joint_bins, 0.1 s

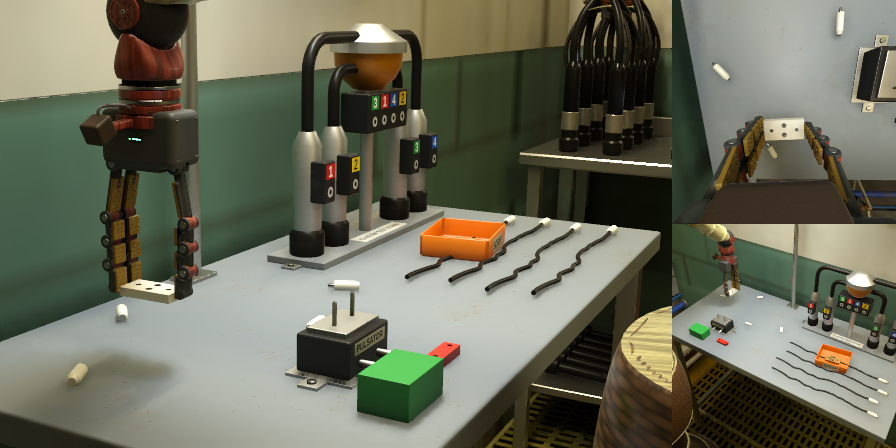R joints -6 26 24 81 0 49 91, 673 73 976, 1 0 -100, -100 -9 -1, 63. Torso joints 251. Base. Camera -12 839 1259, 50 -84 -22, -86 -51 1

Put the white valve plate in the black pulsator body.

129 124 128 131 127 130 118 103 128 128 128 128
